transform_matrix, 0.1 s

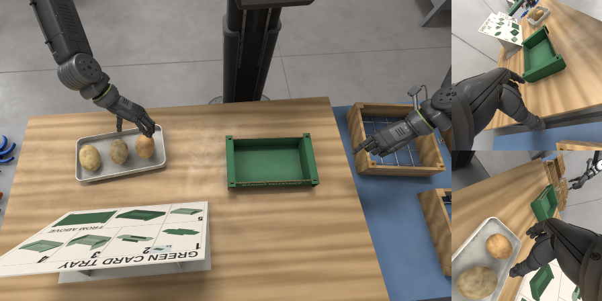R 343 -427 129, 36 -18 -92, 10 98 -16, 74, tips 12 -4 105, 17 83 105, 4 83 105, -10 83 102, -23 80 90. L 478 230 142, 0 0 -100, -27 96 0, 61, tips 12 11 103, 13 -89 104, 5 -37 62, -8 -34 55, -18 -33 50. Base. Camera 685 -216 745, -37 6 -93, 12 99 2
right matrix: -0.929 0.095 0.357 0.343 0.032 0.983 -0.180 -0.427 -0.368 -0.156 -0.917 0.129; gripper: 0.074; thumb: 0.012 -0.004 0.105; index: 0.017 0.083 0.105; middle: 0.004 0.083 0.105; ring: -0.010 0.083 0.102; little: -0.023 0.080 0.090
left matrix: -0.963 -0.269 0.003 0.478 -0.269 0.963 0.003 0.230 -0.004 0.002 -1.000 0.142; gripper: 0.061; thumb: 0.012 0.011 0.103; index: 0.013 -0.089 0.104; middle: 0.005 -0.037 0.062; ring: -0.008 -0.034 0.055; little: -0.018 -0.033 0.050
base: 0.000 0.000 0.000

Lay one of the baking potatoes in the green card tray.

right matrix: -0.929 0.095 0.357 0.344 0.032 0.983 -0.180 -0.426 -0.368 -0.156 -0.917 0.122; thumb: 0.013 -0.004 0.105; little: -0.023 0.083 0.088
left matrix: -0.963 -0.269 0.003 0.478 -0.269 0.963 0.002 0.230 -0.003 0.001 -1.000 0.142; thumb: 0.013 0.010 0.103; index: 0.013 -0.089 0.103; little: -0.018 -0.033 0.051
